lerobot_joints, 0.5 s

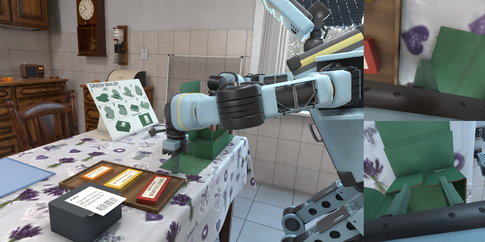R joints 107 27 -81 99 -101 94 -17, 505 -99 82, 1 0 -100, -100 4 -1, 58. L joints 110 52 -96 95 -97 76 -138, 529 308 12, 1 -1 -100, -5 -100 1, 0. Torso joints 369. Base. Camera 201 1069 394, 37 -90 -24, -92 -38 3
{"right_j1.pos": 106.9, "right_j2.pos": 27.4, "right_j3.pos": -81.2, "right_j4.pos": 99.1, "right_j5.pos": -101.4, "right_j6.pos": 94.2, "right_j7.pos": -17.2, "right_grip.pos": 52, "left_j1.pos": 109.8, "left_j2.pos": 52.4, "left_j3.pos": -95.9, "left_j4.pos": 95.5, "left_j5.pos": -97.3, "left_j6.pos": 76.1, "left_j7.pos": -138.4, "left_grip.pos": 0, "t1.pos": 369.4, "forward.pos": 0.0, "left.pos": 0.0, "turn_left.pos": 0.0}

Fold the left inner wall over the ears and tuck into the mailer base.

{"right_j1.pos": 105.9, "right_j2.pos": 27.3, "right_j3.pos": -82.2, "right_j4.pos": 99.1, "right_j5.pos": -102.4, "right_j6.pos": 93.4, "right_j7.pos": -17.3, "right_grip.pos": 54, "left_j1.pos": 108.9, "left_j2.pos": 56.1, "left_j3.pos": -91.2, "left_j4.pos": 94.7, "left_j5.pos": -87.8, "left_j6.pos": 73.4, "left_j7.pos": -145.3, "left_grip.pos": 0, "t1.pos": 368.9, "forward.pos": -0.1, "left.pos": 0.0, "turn_left.pos": 0.0}
